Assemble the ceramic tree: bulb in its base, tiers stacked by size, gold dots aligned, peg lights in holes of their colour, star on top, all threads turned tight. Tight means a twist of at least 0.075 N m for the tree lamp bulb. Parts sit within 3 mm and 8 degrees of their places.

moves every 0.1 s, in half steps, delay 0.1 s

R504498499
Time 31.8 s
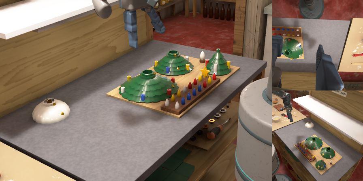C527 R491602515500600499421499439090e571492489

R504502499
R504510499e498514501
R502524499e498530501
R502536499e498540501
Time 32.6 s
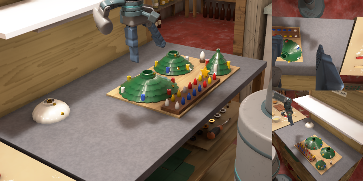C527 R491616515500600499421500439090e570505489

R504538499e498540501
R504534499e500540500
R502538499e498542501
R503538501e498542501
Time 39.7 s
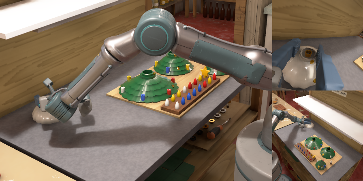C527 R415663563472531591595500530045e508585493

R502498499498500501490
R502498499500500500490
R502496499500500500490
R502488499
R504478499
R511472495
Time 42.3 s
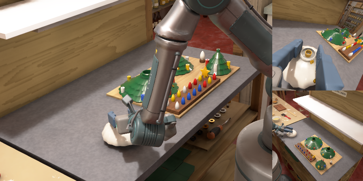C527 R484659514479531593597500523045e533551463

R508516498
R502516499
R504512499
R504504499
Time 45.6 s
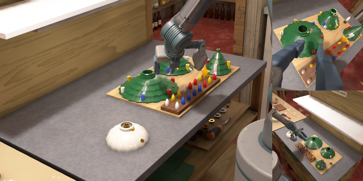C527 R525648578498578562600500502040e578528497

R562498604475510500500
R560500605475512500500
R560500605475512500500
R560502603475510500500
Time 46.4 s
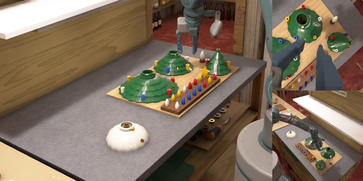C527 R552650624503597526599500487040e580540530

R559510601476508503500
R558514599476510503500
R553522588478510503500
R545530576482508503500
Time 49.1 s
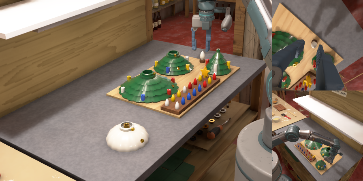C527 R568663653500600500598500478040e585570563

R498528494
R497524497
R497520497
R495518497
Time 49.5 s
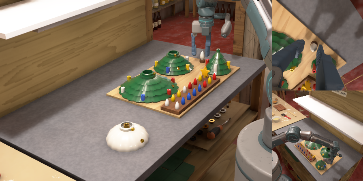C527 R568670653500600500598500478040e585572564

R495510497
R497502499500500500460
R499496498
hold
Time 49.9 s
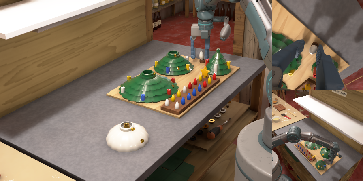C527 R567672653500600500598500478040e584573565

hold
hold
R499486496
R499474496
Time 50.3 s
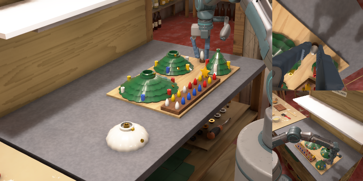C527 R567672653500600500598500478020e584573565

R495460491502498499500
R488452483502496499500
R471444461500490500500
R452444440500484500500
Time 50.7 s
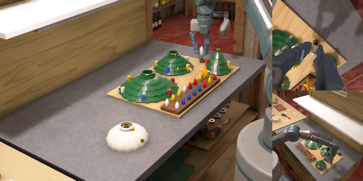C527 R566665651500600501598500479020e584569562

R435450420502480499500
R428460410501478502500
R426468406501476502500
R426472406501474502500
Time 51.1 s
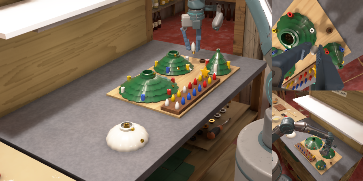C527 R553655636500600502600501494020e579555549

R426474404500474500500
R425476402500476500500
R427478401500476500500
R433480399498474501500
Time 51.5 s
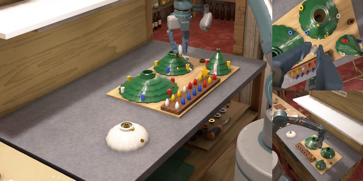C527 R534649613499600503599500515020e573543531

R434480397498474501500
R438482396498474501500
R439484393498474501500
R441484393498474501500
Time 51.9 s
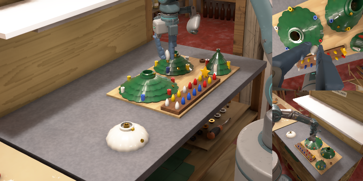C527 R520645591499600503594500534020e571537518

R443486392498474501500
R447490391497472499500
R449492390497472499500
R448494388498472501500
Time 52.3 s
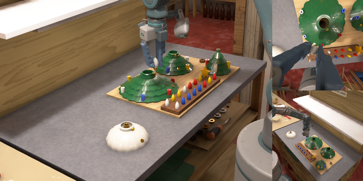C527 R508643567499600503585499553020e569533506

R450496388498474501500
R452498387497474499500
R452502387496472499500
R452504387496472501500
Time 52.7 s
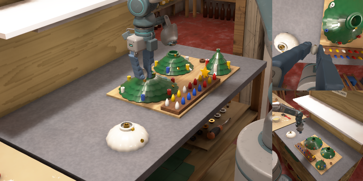C527 R496643542500600503572498569020e568531497

R455510388496472501500
R457516390496474501500
R461524403496478501500
R469532422496482501500
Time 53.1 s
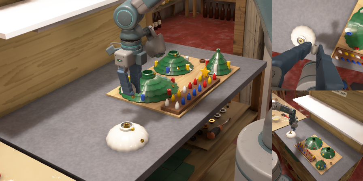C527 R486646518500600501557499582020e563532491

R482536449498488501500
R492532473498492501500
R497520490
hold
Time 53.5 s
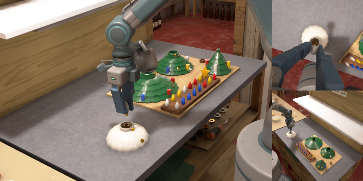C527 R482653509500600501550500587020e559534490

hold
hold
R502498499
hold
R504500501
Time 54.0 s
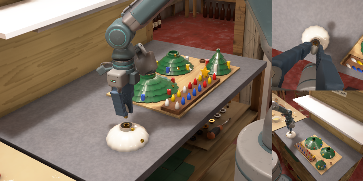C527 R482654509500600500550500587020e558534490

hold
R504498501
hold
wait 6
R502506499
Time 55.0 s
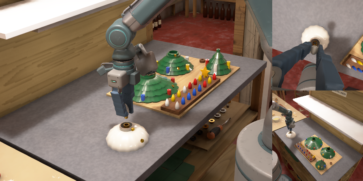C527 R482655509500600500550500587020e558534490

R502516499
R501522497
R501522497
R502516499
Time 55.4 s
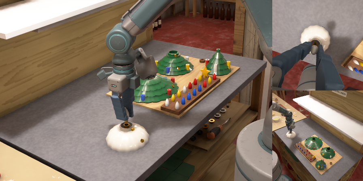C527 R482659509500600500550500587020e555536490

R503510501
R504504501
hold
R502498499
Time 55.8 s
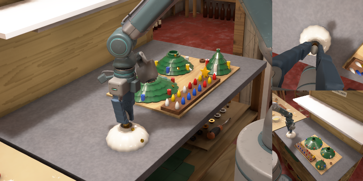C527 R482661509499600500550501587020e554536491

hold
R502498499502504499500
R504498499502526499500
R505498496500554500500
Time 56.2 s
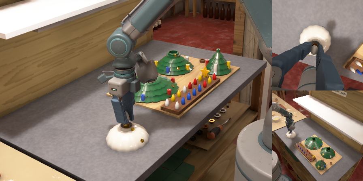C527 R482661509500600500557500582020e554536491

R506498494500584500500
R508498491500604500500
R505498490500612500500
R505498490500614500500
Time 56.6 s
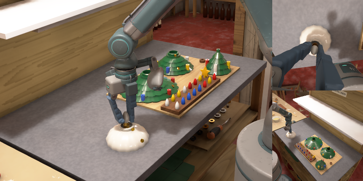C527 R483661507500600500597500523020e555536490

R503498491500614500500
R501498489500614500500
R497498490498614501500
R496498493499614503500
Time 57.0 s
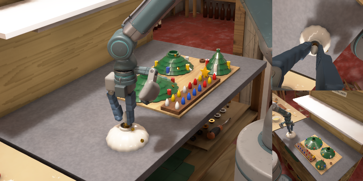C527 R483661505500600501587500450020e555536489

R494498494501614502500
R494498495499614503500
R493498498499614503500
R494498500501614502500
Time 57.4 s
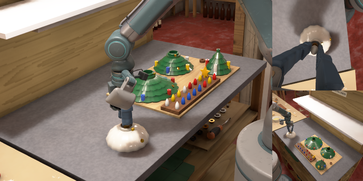C527 R481661504500600500518500402020e554536489

R494498502501614502500
R493498504501614502500
R495498506503614501500
R496498508503614501500
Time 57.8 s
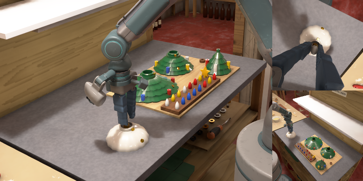C527 R479661505501600499436500423020e552537490

R499498509503614501500
R500498508503614501500
R503498510503614501500
R505498509503614501500
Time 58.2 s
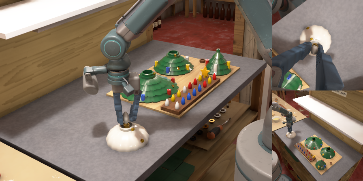C527 R478661507500600499400500510020e551537491

R507498508502614499500
R509498508502614499500
R510498505502614499500
R510498505502610499500
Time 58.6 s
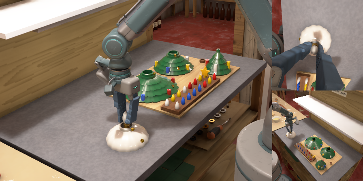C527 R479662509500600499435500576020e552537491

R509498503502592499500
R509498501502570499510
R506498500502538499500
R504498499502512499500
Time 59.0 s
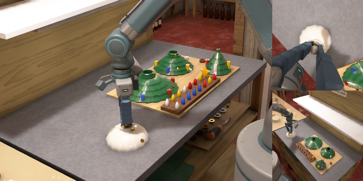C527 R481662509500600500493500600029e553537491

hold
R502498499500494500500
R500498500500472500500
R496498501500446500500
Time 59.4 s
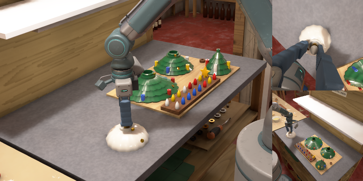C527 R480662509500600500485500599030e553537491

R493498498500418500500
R492496496499396498500
R494496494500386500500
R495498491500386500500
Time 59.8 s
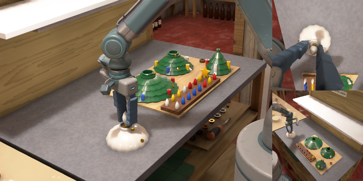C527 R479662509500600500430500572030e551538491

R498498488500386500500
R498498488500386500500
R502496487500386500500
R505496488500386500500
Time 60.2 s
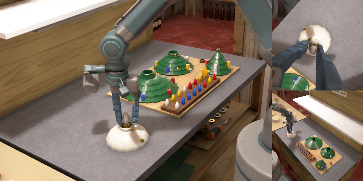C527 R478662506500600500402500482030e551538490

R509498489498386501500
R510498491497386499500
R512496492499386498500
R515496493500386500500
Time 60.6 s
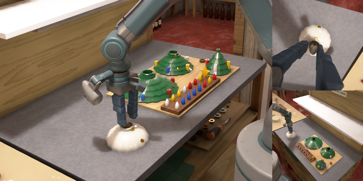C527 R479662504500600500450500413030e552537489

R515498495500386500500
R515498500500386500500
R513498502499386498500
R514498504499386498500
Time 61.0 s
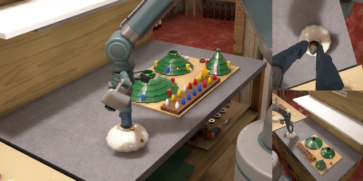C527 R482662504500600500534500406030e554536489

R514498506500386500500
R513496508500386500500
R509496510499386498500
R505498511499386498500
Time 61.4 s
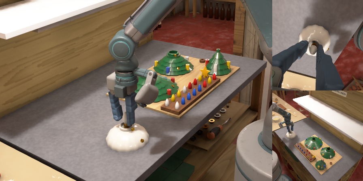C527 R484662505500600500594500465030e555535489

R504498511500386500500
R502496512500386500500
R499496511502386499500
R497498509502390499500
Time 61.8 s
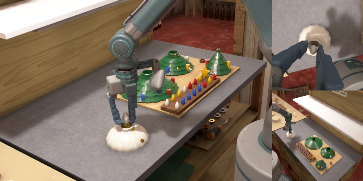C527 R484662508500600500587500549030e555536491

R495498506500408500500
R494498502500432500479
R498498501500464500500
R502498499500488500500
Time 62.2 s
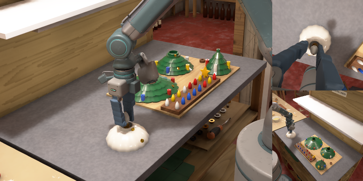C527 R482662509500600500552500586028e554536491

hold
hold
hold
R504498499501528502500
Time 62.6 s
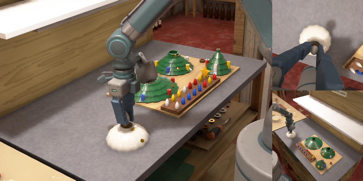C527 R482662509500600500550500587020e554536491

R505498496501558502500
R506498494501584502500
R506498492499602503500
R505498490499612503500
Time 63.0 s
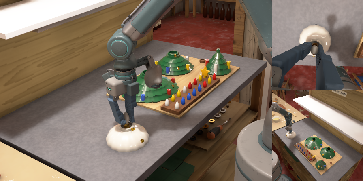C527 R483662508500600500590500543020e554536490

R503498491498614501500
R501498489498614501500
R499498490499614503500
R497498490499614503500
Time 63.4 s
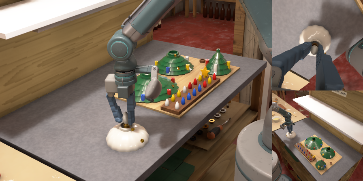C527 R483662506501600500591500459020e554536489

R496498493501614502500
R494498494501614502500
R494498495501614504500
R493498498501614504500
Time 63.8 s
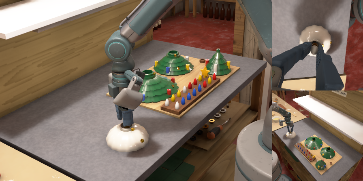C527 R482662504501600500538499407020e553536489

R494498500501614504500
R494498502501614502500
R495498504501614502500
R495496506503614501500
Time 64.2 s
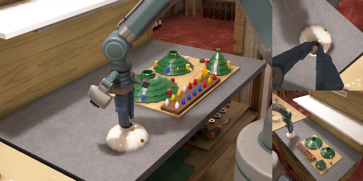C527 R479662505500600499445500417020e552537490

R496496508503614501500
R498496507503614501500
R500496508503614501500
R502496508503614501500
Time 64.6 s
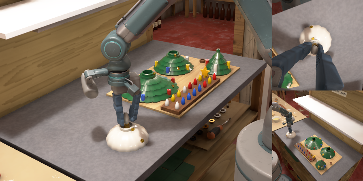C527 R478662506500600499402500478020e551538490

R505498509502614499500
R507498508502614499500
R508498506502614499500
R510498505502614499500
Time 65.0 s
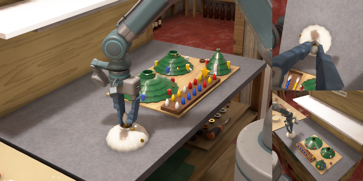C527 R479662508500600499427500568020e551537491

R509496503502610499500
R509496501500592500500
R509496501500568500510
R504496501502538499500
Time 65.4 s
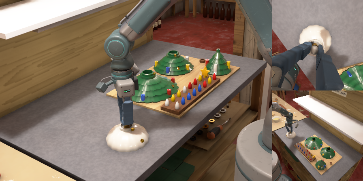C527 R481662509500600500488500599020e553537491

hold
hold
R502498499500494500500
R500498500500474500500
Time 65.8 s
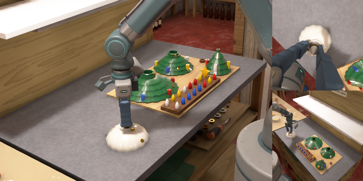C527 R481662509500600500493500600030e552537491

R498498501500446500500
R493498498500416500500
R492496496500396500500
R494496494499388498500
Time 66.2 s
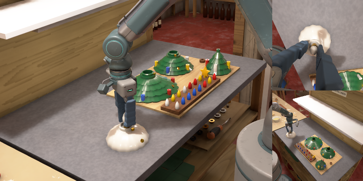C527 R479662509500600500447500585030e552537491

R495498491499386498500
R496498489500386500500
R500498487498386501500
R505496488498386501500
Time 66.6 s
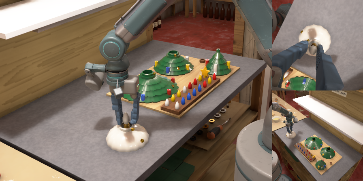C527 R477662507500600500400500504030e550538490

R505498488500386500500
R507498487500386500500
R509498489500386500500
R512496492500386500500
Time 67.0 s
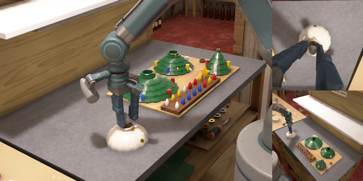C527 R478662504500600500432500426030e551537489

R515496493499386498500
R516496497499386498500
R515498500497386499500
R515498502498386501500
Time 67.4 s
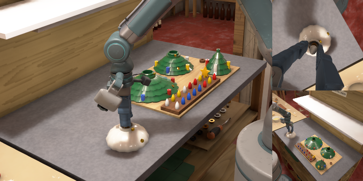C527 R481662503500600500513500401030e553536489

R514498504500386500500
R514496506500386500500
R511496509499386498500
R510498512501386497500
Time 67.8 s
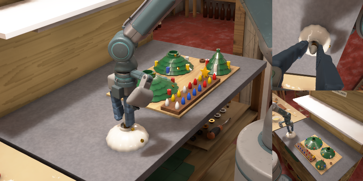C527 R483662505499600500578500437030e555536489

R505498511502386499500
R504498511500386500500
R502496512499386498500
R499498511500386500500
